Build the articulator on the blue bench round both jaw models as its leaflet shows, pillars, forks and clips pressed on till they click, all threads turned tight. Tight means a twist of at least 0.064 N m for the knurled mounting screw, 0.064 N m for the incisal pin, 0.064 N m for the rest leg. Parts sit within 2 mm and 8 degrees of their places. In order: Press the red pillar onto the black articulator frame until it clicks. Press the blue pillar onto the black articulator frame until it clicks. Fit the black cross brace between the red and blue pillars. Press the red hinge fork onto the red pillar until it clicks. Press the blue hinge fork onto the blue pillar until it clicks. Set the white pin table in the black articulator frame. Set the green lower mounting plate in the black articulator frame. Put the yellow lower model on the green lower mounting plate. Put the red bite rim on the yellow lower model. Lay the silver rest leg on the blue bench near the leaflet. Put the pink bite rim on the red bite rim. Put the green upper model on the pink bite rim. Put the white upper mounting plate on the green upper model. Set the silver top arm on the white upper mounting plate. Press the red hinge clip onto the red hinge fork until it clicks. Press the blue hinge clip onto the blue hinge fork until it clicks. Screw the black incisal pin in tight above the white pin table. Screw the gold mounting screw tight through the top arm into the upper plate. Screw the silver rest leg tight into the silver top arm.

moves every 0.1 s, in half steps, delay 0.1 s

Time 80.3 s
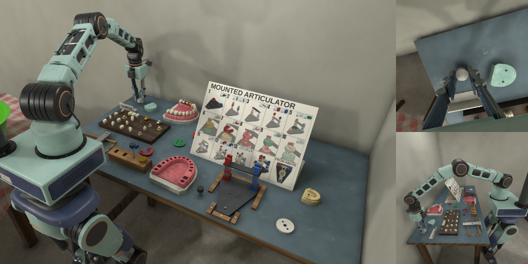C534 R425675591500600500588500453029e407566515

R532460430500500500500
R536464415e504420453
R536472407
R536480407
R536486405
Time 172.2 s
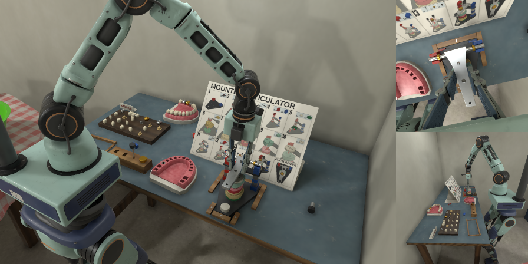C534 R534652430500600501588501453029e466526430

R500510500
R500508500
R499508503
hold
hold
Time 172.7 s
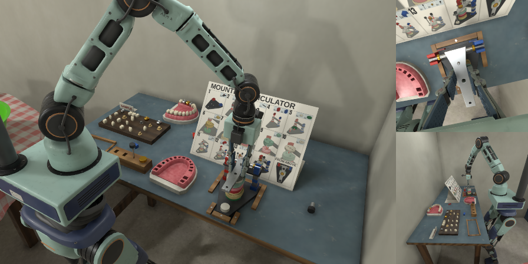C534 R534655430500600501588501453029e467527430

R500502500500500500512
hold
hold
R500500500
hold
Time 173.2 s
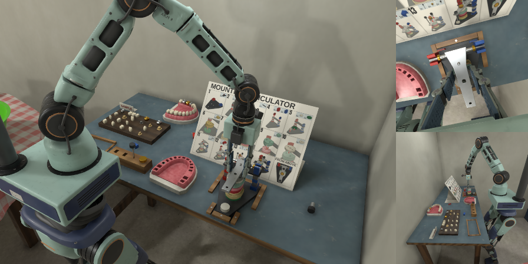C534 R534655430500600501588501453041e468528430

hold
R500474500
R499450503e475480505
R496446512500504500500
R490456528500508500500
R483456553502514499500
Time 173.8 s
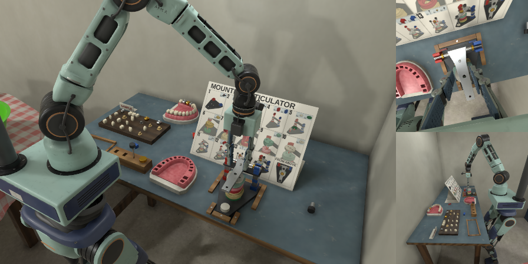C534 R534647431500600501588501452041e463524431

R474454576503518498508
R473452591503522498500
R471454592503522498500
R471456592503522498500
R470456591503524498500
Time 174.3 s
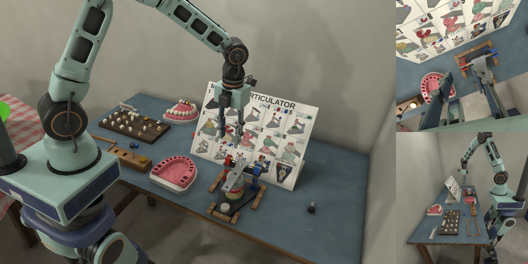C534 R527634451503600503578500438049e451519436

R471454595503524498500
R471456592503522498500
R471458592503522498500
R474460586503522498500
R477468569503518498500
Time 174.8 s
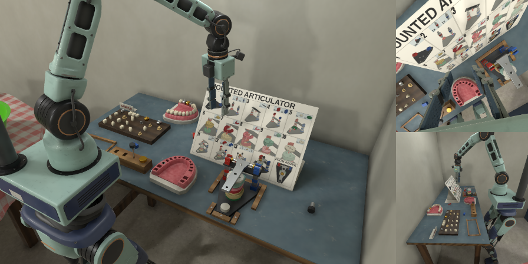C534 R519622477506600504563499422049e441516441

R483476550503512498500
R494486526502506499500
hold
R500502500501500502500
hold
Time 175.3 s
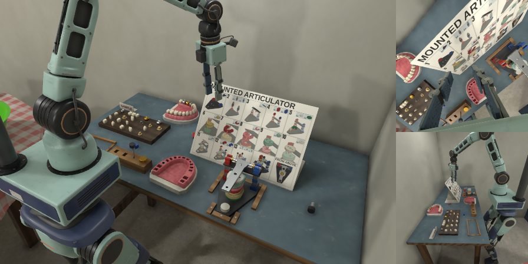C534 R515616488508600505554499416049e438516443

B499499500
B492495500
B479488500
B466481500
B457476499
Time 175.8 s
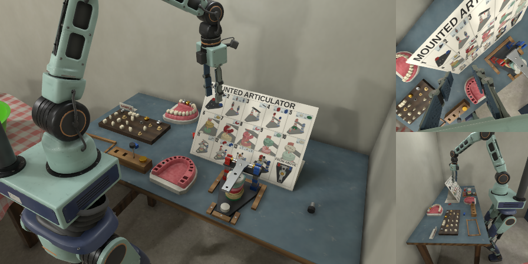C534 R515617484508600505554500416049e439516438

B455475499
B458477500
B466481500
B480488500
B493496500
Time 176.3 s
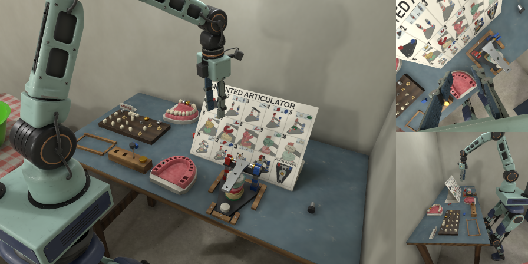C534 R516616459508600505554500416049e439516412

hold
R499500503
hold
hold
hold
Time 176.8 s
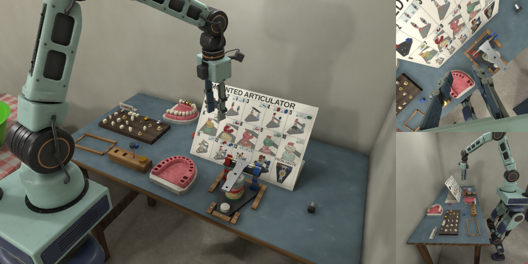C534 R516616456508600505554500416049e439516410

R488514518500504500500
R477528537500510500500
R467542554499514498500
R459550564499516498500
R455554569502518499500
